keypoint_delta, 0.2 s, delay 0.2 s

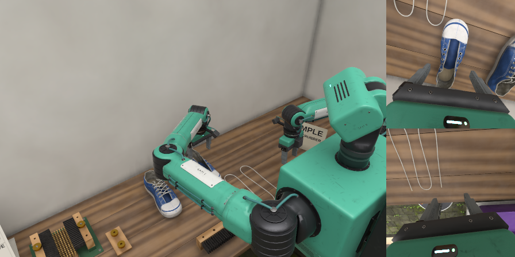R 382 902 1008, 6 100 -6, 74 0 68, 67. L -2 939 1106, 0 100 0, -76 0 -65, 100. Base. Camera 1073, -2 59 81, 100 3 0

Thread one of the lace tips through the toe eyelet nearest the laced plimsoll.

R437504426499500499499500499 L499500500501501500501500500 B500500500
